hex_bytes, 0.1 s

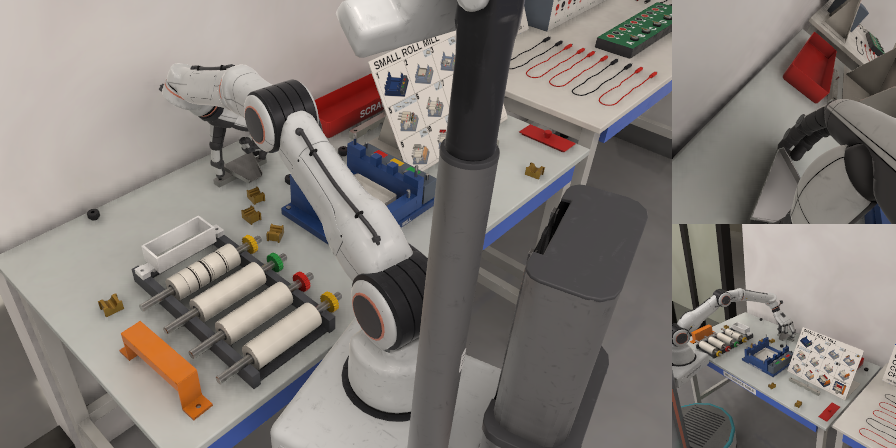R -238 923 1399, 0 100 0, 70 0 71, 100, tips 22 6 177, 34 127 178, 9 128 178, -14 57 94, -31 56 85. Base. Camera 1762, 0 63 78, 100 0 0

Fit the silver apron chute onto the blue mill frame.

8008008008008008004F78027E38008007DD8008007E9800800800800800800800800800800
